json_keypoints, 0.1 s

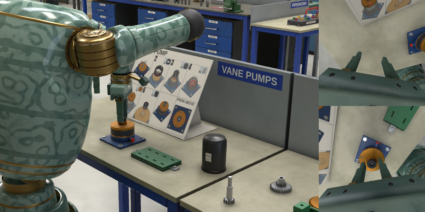R 372 -3 89, 0 0 -100, -80 -60 0, 36. L 428 221 131, 0 0 -100, -55 -84 0, 60. Base. Camera -616 -1279 659, 64 70 -31, 74 -67 0
{"right": {"points": [372.2, -2.5, 208.7, 395.0, 13.8, 88.6, 349.9, -19.8, 88.7]}, "left": {"points": [428.2, 221.6, 250.8, 406.2, 187.9, 130.9, 449.8, 254.5, 130.6]}, "base": [0.0, 0.0, 0.000]}

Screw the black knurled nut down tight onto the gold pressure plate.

{"right": {"points": [371.8, -2.0, 209.0, 379.6, 4.3, 88.9, 364.5, -9.2, 89.0]}, "left": {"points": [428.1, 221.4, 251.0, 406.1, 187.6, 131.1, 449.7, 254.3, 130.8]}}
